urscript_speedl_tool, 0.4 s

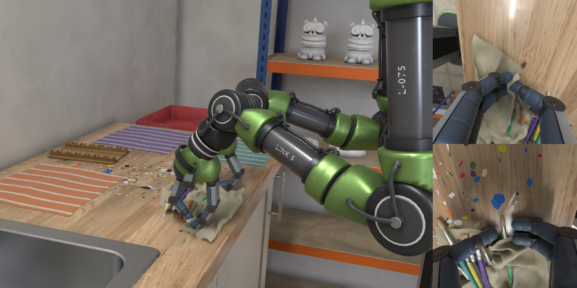R 18 419 1121, 0 100 0, 96 0 -27, 19, tips 0 -19 129, 12 17 131, -12 17 130. L -17 405 902, 4 100 7, -97 3 25, 0, tips 0 14 143, 12 3 144, -12 4 145. Base. Camera 1330, 1 27 96, 100 -5 0

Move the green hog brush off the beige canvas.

speedl(in_tool([0.003, 0.000, 0.000, 0.00, 0.00, 0.00]), a=5) # right
rq_move(218) # right
set_thumb([0.000, 0.000, 0.000]) # right
set_index([0.000, 0.000, 0.000]) # right
set_middle([0.000, 0.000, 0.000]) # right
speedl(in_tool([0.000, 0.000, 0.000, 0.00, 0.00, 0.00]), a=5) # left
rq_move(254) # left
set_thumb([0.000, 0.000, 0.000]) # left
set_index([0.000, 0.000, 0.000]) # left
set_middle([0.000, 0.000, 0.000]) # left
set_base([0.000, 0.000, 0.000])
